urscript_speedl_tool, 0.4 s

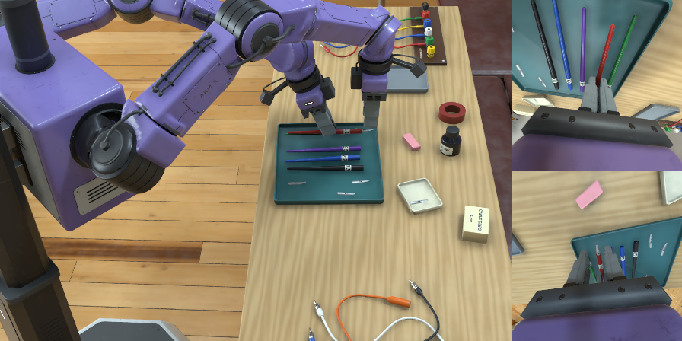R 181 998 1281, -3 100 0, -7 0 -100, 30. L 92 1028 1287, 36 93 -3, 7 0 100, 8. Camera 1074, -4 66 75, 100 6 0

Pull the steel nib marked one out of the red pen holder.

speedl(in_tool([0.001, 0.002, 0.013, 0.00, 0.00, 0.00]), a=5) # right
rq_move(175) # right
speedl(in_tool([0.000, 0.000, 0.000, 0.00, 0.00, 0.00]), a=5) # left
rq_move(255) # left
